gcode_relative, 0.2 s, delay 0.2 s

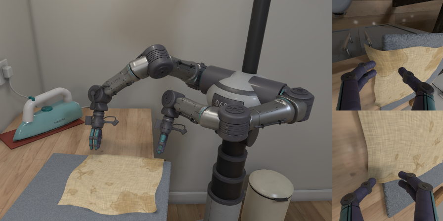R 431 -290 889, 37 27 -89, 72 53 46, 33, tips 0 -23 96, 8 21 97, -8 21 97. L 304 -121 890, 44 8 -89, 73 54 41, 33, tips 0 22 96, 8 -23 97, -8 -21 96. Camera 870 363 1386, -70 -57 -42, -65 76 5

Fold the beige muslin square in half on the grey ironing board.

T1 G91 G1 X-1.5 Y-1.9 Z-0.1 A-0.2 B0.4 C0.0 S32.5
T2 G91 G1 X-2.0 Y-0.1 Z0.1 A-0.3 B1.3 C0.1 S32.3
